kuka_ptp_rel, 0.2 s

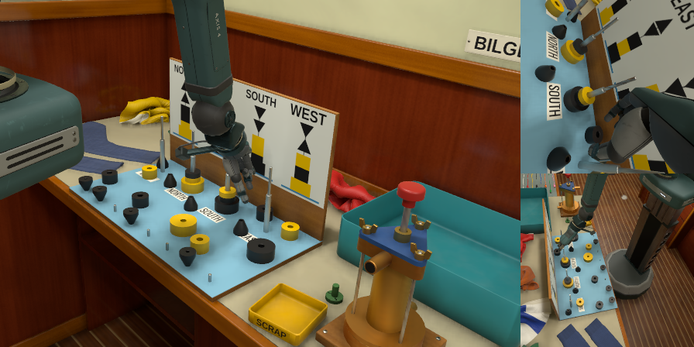R joints 5 68 98 -27 -29, 636 -56 910, 11 -30 -95, 95 30 1, 29, tips 15 16 124, 15 77 126, 6 43 74. Torso joints 868. Camera -267 -483 1400, 83 37 -41, 43 -90 6

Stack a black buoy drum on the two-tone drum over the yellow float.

PTP_REL {A1 0.31, A2 0.64, A3 0.44, A4 -3.54, A5 -7.03}
GRIP(29.2)
